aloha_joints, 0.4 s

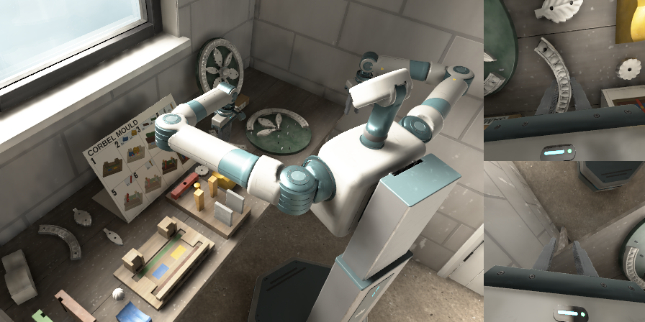R joints 106 78 -110 114 -89 85 -127, 486 -483 87, 0 0 -100, 30 96 0, 41. L joints 89 31 -97 98 88 -83 92, 619 133 40, 0 0 -100, -42 91 0, 30. Torso joints 687. Base. Camera -373 756 1116, 57 -42 -71, -53 -84 7
[1.559, 0.534, -1.693, 1.707, 1.539, -1.442, 1.614, 0.24, 1.855, 1.358, -1.914, 1.994, -1.546, 1.481, -2.218, 0.32, 0.687, 0.000, 0.000, 0.000]

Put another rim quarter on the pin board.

[1.582, 0.354, -1.667, 1.767, 1.559, -1.477, 1.831, 0.16, 1.843, 1.357, -1.921, 1.993, -1.555, 1.465, -2.217, 0.32, 0.694, 0.000, 0.000, 0.000]
